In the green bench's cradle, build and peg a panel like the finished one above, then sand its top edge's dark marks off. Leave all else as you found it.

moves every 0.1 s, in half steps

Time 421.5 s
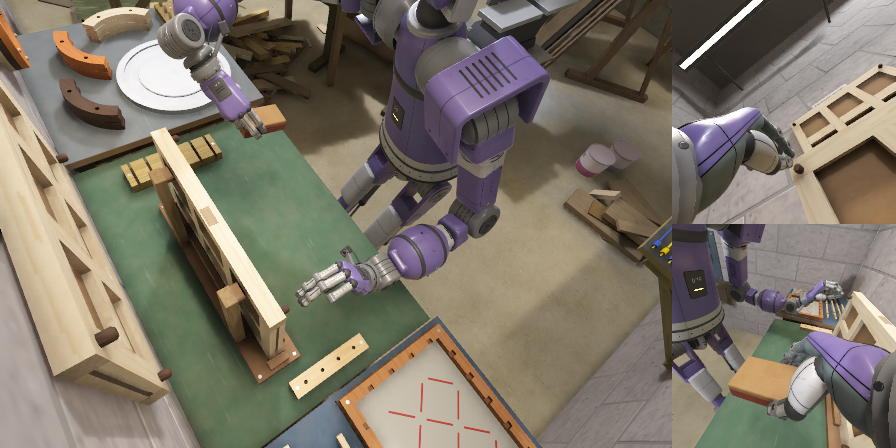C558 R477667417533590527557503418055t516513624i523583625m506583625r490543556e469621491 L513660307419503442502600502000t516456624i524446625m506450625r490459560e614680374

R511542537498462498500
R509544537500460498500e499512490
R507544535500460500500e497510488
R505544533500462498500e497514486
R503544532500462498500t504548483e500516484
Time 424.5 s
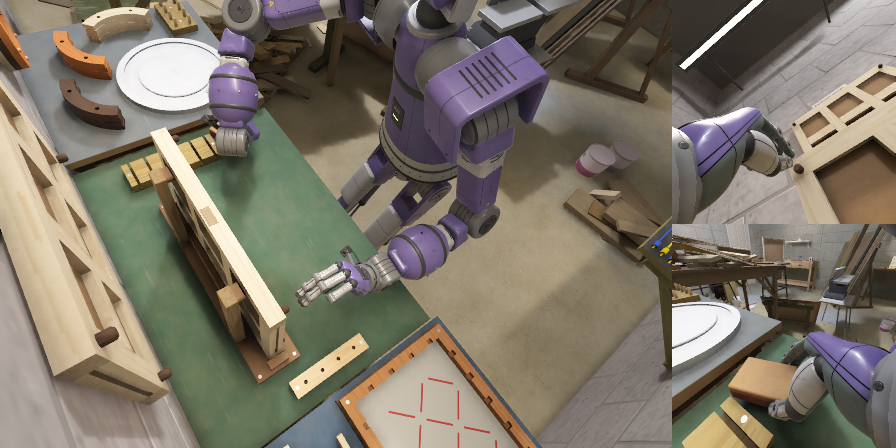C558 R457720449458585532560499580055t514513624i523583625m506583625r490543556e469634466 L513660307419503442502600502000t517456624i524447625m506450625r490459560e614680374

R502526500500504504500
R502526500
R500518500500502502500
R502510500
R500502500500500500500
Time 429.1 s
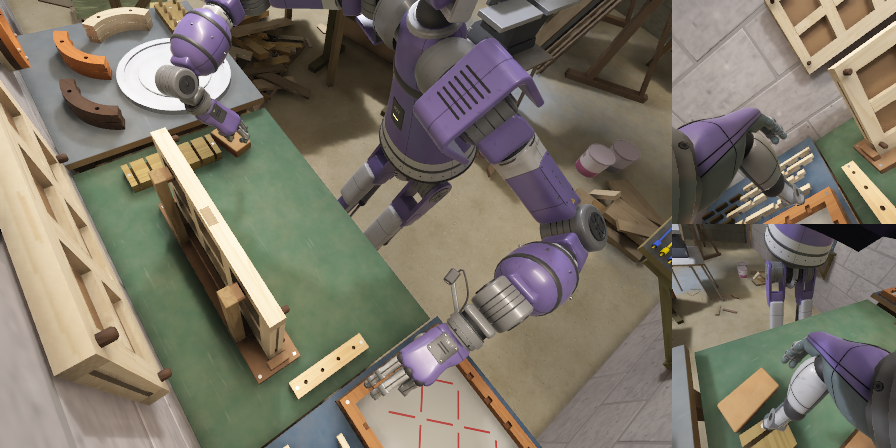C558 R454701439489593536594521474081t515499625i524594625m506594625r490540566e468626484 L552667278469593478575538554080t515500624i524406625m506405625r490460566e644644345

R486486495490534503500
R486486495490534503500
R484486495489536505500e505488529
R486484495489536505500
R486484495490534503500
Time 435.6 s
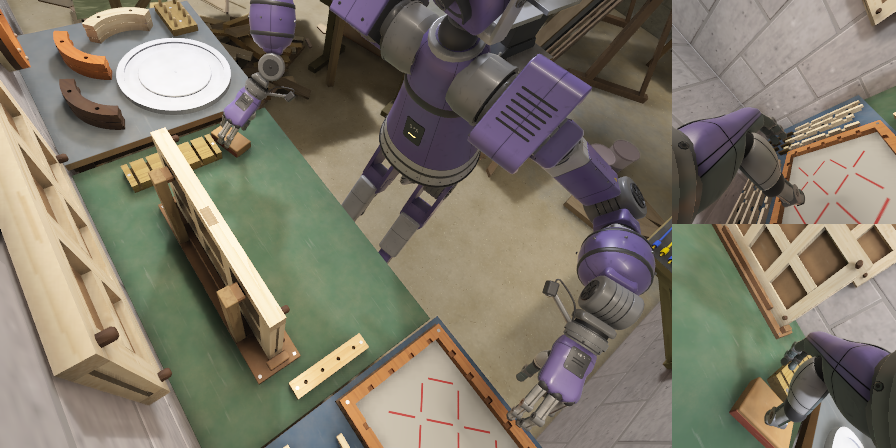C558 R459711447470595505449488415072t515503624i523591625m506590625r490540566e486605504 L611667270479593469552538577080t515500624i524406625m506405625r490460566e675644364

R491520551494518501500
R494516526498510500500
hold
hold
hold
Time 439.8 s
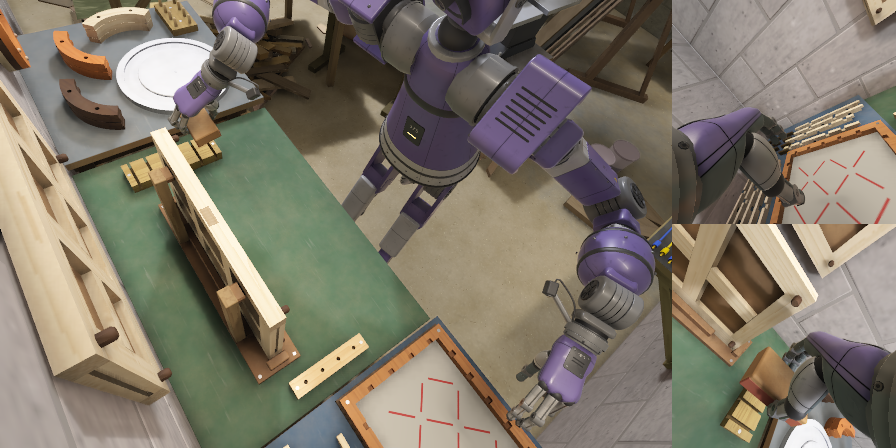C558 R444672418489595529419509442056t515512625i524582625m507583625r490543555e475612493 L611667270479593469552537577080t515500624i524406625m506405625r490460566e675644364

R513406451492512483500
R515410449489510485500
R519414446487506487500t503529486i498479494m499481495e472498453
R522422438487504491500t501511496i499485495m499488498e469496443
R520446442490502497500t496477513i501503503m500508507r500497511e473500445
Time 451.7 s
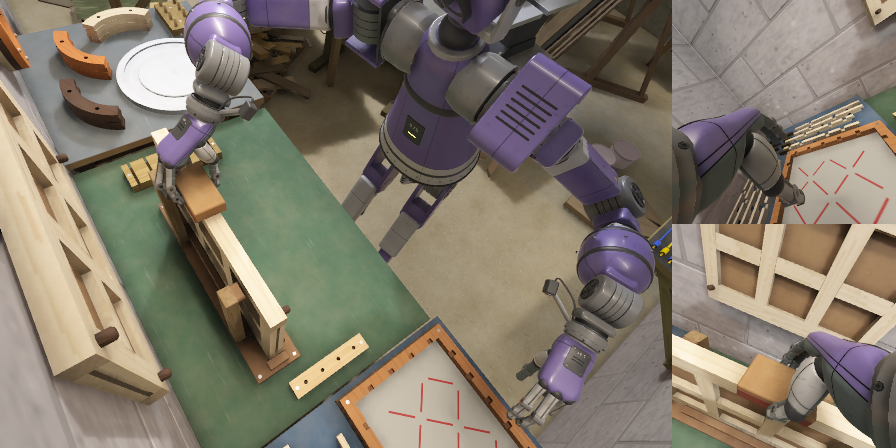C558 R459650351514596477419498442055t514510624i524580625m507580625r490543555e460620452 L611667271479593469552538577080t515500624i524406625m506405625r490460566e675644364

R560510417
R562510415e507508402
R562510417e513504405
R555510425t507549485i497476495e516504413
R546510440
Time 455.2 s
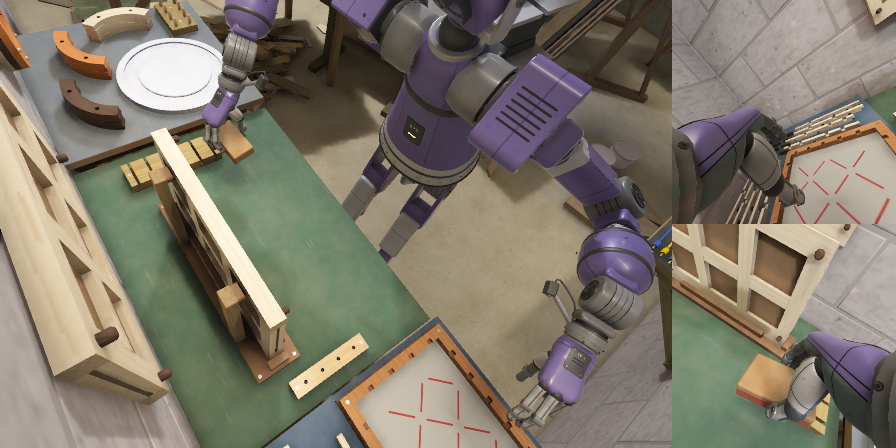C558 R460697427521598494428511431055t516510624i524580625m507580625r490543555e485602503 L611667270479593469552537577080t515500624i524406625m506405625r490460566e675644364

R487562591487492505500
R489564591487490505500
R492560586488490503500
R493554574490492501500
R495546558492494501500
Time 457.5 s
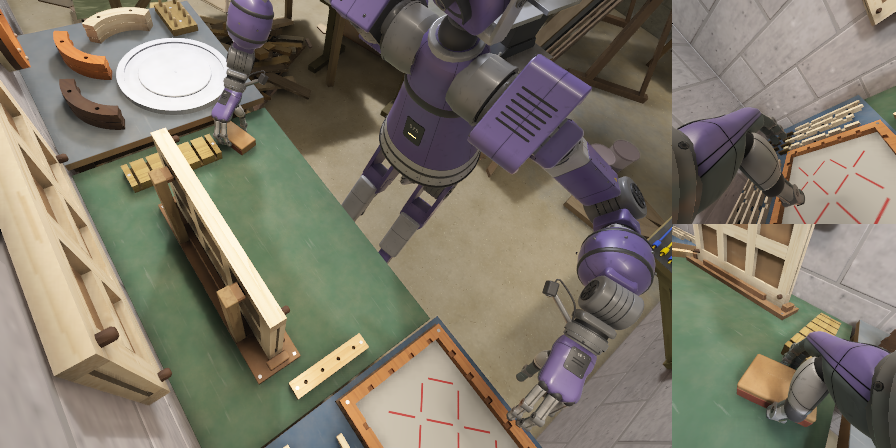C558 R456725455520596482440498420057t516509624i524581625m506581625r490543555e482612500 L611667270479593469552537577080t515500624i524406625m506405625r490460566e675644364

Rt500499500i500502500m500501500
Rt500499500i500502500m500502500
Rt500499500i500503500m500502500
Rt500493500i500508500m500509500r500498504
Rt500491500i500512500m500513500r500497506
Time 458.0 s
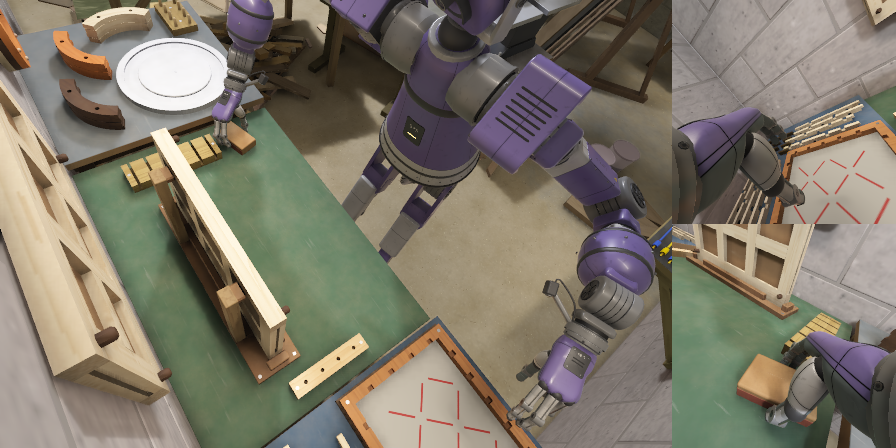C558 R456725455520596482440498420065t515505624i524586625m507585625r490543556e482612500 L611667270479593469552537577080t515500624i524406625m506405625r490460566e675644364

Rt500494500i500509500m500510500r500498507
Ri500503500m500503500r500499506
Rt500501500r500500504
Rr500500503
R496484502
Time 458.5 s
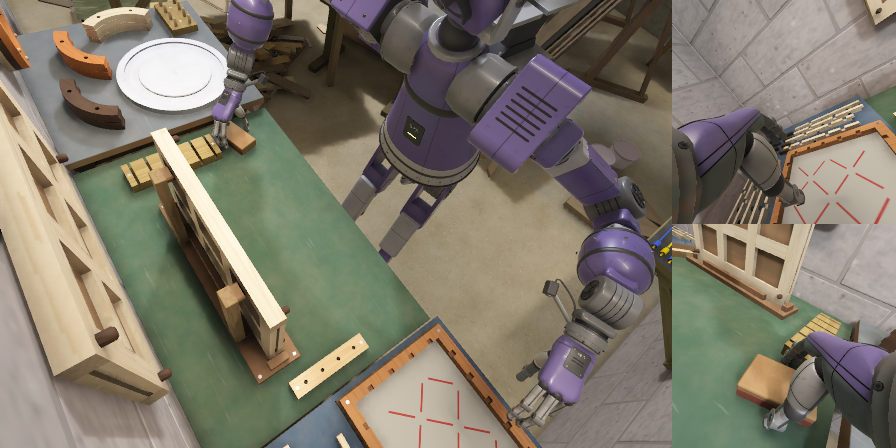C558 R456725455520596482440497420079t515500624i524593626m507593625r490541565e482612500 L611667270479593469552537577080t515500624i524406625m506405625r490460566e675644364

R491458507
R494440499504502502500i500501500m500501500
R500434478507508509500
R502444460511510513500
R500462458511510511500
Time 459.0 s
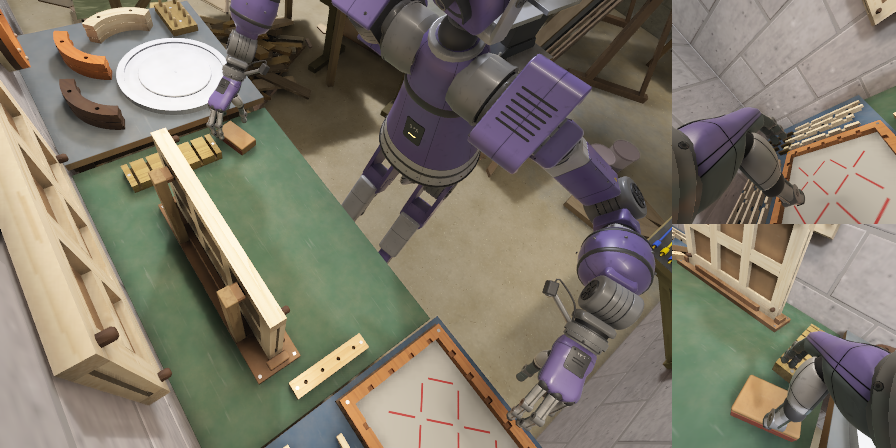C558 R455711452513598486437498423080t515500624i524594626m507594625r490541566e489602507 L611667270479593469552538577080t515500624i524406625m506405625r490460566e675644364

R500474460509510509500
R500478460507510509500
R496476457509510509500
R473460447511518509500
R449444443511524509500
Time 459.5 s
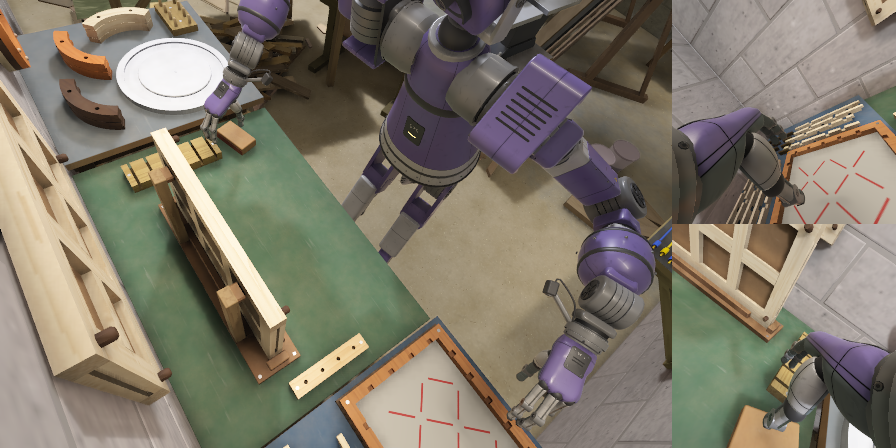C558 R453703440504600495428499431080t515500624i524594626m507594625r490541566e496610512 L611667270479593469552538577080t515500624i524406625m506405625r490460566e675644364

R439432448507524507500
R441430464506518503500
R460434478504510502500
R485446493502504502500
R496468500
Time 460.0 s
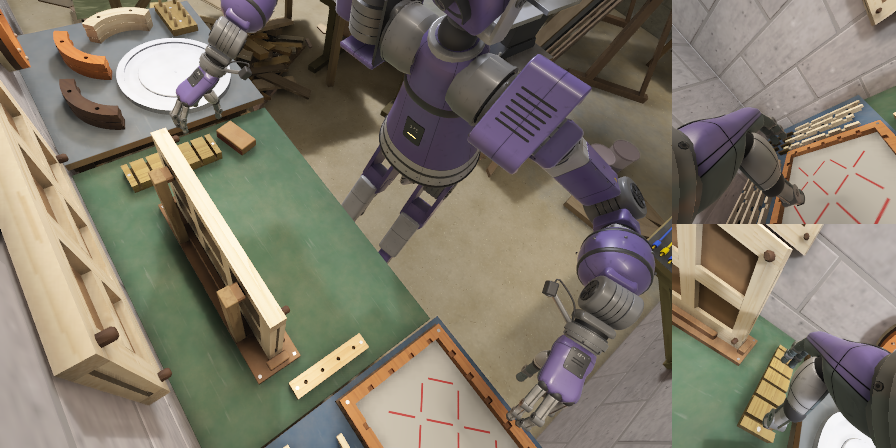C558 R441686432500600499419500441080t515500624i524594626m507594625r490541566e492610509 L611667270479593469552537577080t515500624i524406625m506405625r490460566e675644364

R500490502
hold
hold
R500500500
hold
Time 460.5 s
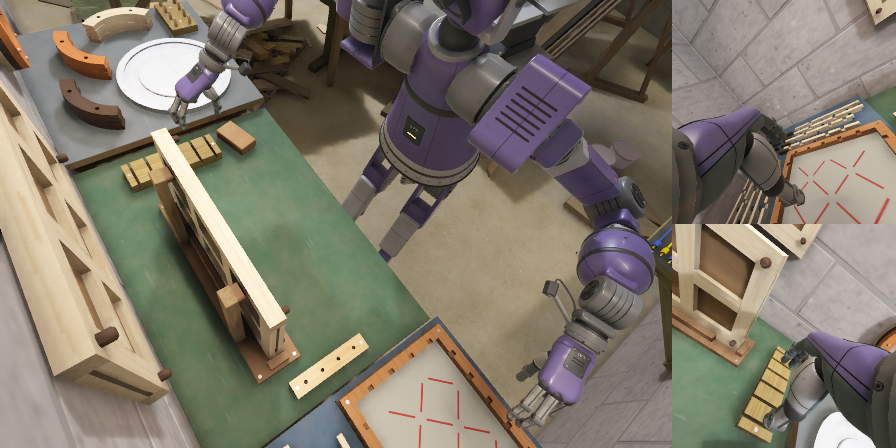C558 R441685432500600499419500441080t515500624i524594626m507594625r490541566e492609509 L611667270479593469552537577080t515500624i524406625m506405625r490460566e675644364

hold
hold
hold
hold
hold
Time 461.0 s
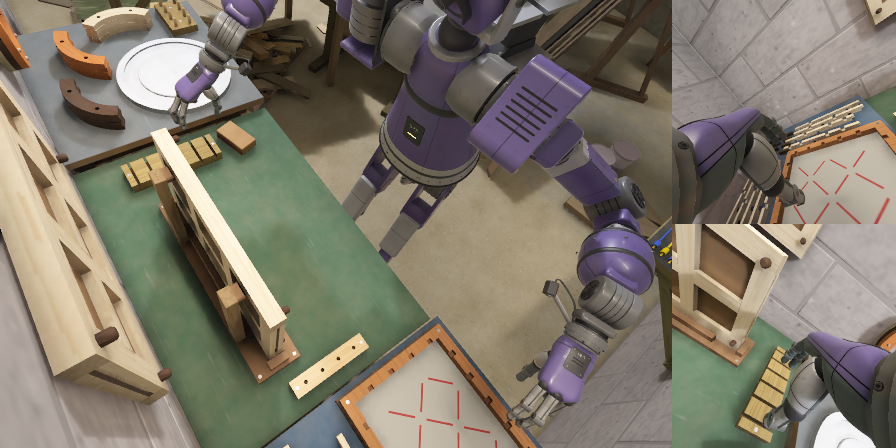C558 R441684432500600499419500441080t515500624i524594626m507594625r490541566e492609509 L611667270479593469552537577080t515500624i524406625m506405625r490460566e675644364

done
